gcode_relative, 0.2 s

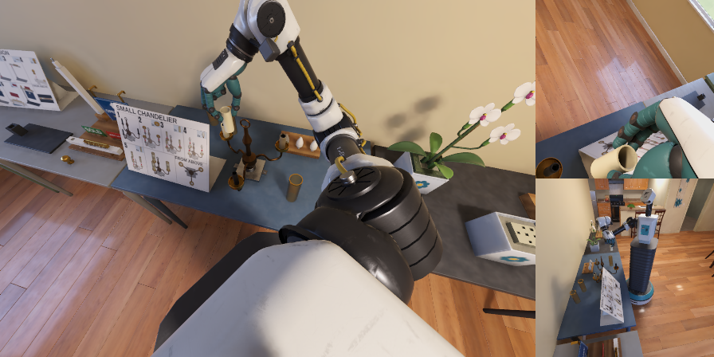R 402 -253 1159, 0 0 -100, 43 90 0, 20, tips 15 29 125, 24 64 125, 6 64 125, -10 43 56, -22 42 51. Base. Head -44 57. Camera 49 -53 1473, 37 -37 -85, -70 -72 1

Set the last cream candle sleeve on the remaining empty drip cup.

G91 G1 X-10.5 Y19.8 Z-35.9 A-0.1 B-0.1 C6.6 S5.3
